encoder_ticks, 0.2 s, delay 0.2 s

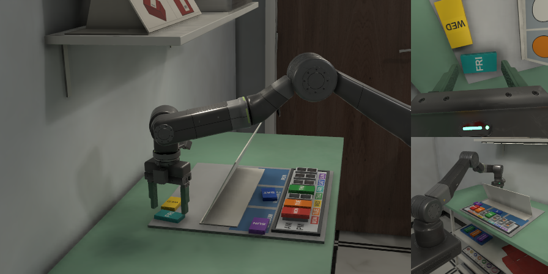R joints -16 72 29 0 79 -61, 789 144 42, 0 0 -100, -98 22 0, 79. Torso joints 441. Base. Camera 350 1448 645, 24 -93 -29, -97 -24 -3
1863,2865,2374,2047,2952,1352,79,441,0,0,2048

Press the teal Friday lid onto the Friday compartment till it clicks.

1863,2877,2379,2047,2935,1352,79,441,0,0,2048
